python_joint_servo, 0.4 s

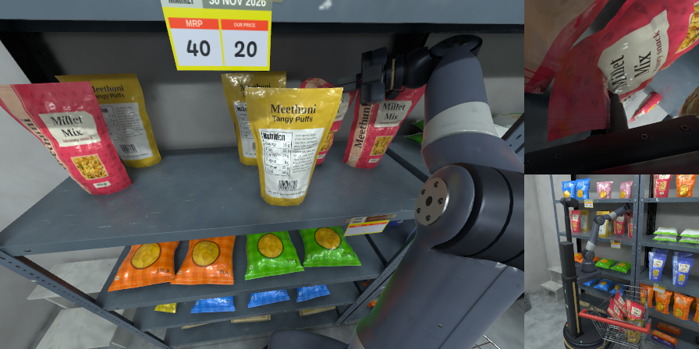R joints 11 27 39 71 93 47, 569 113 1512, 28 91 -31, -45 -16 -88, 2. Torso joints 577. Base. Head 13 38. Camera 26 173 1616, 77 18 -61, 23 -97 0
arm.servo_j([0.199, 0.466, 0.680, 1.244, 1.616, 0.825])
arm.gripper.move(0.002)
torso.move(0.577)
base.move(0.000, 0.000, 0.000)
head.move(0.235, 0.657)

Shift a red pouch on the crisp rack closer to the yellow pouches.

arm.servo_j([0.212, 0.481, 0.667, 1.270, 1.640, 0.809])
arm.gripper.move(0.000)
head.move(0.232, 0.657)
